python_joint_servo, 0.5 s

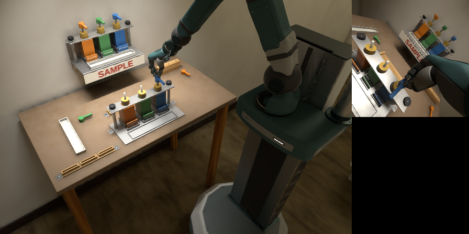R joints 74 23 123 -3 0, 217 -485 1050, 0 0 -100, 28 -96 0, 4, tips 15 38 124, 21 57 126, 4 57 126. Torso joints 751. Base. Camera 778 363 1720, -46 -58 -67, -79 61 2
arm.servo_j([1.287, 0.403, 2.144, -0.049, 0.001])
arm.gripper.move(0.004)
arm.move_thumb(0.015, 0.038, 0.124)
arm.move_index(0.021, 0.057, 0.126)
arm.move_middle(0.004, 0.057, 0.126)
torso.move(0.751)
base.move(0.000, 0.000, 0.000)

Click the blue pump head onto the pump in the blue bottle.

arm.servo_j([1.276, 0.401, 2.153, -0.075, -0.137])
arm.gripper.move(0.043)
arm.move_thumb(0.015, 0.017, 0.124)
arm.move_index(0.021, 0.076, 0.125)
arm.move_middle(0.004, 0.076, 0.125)
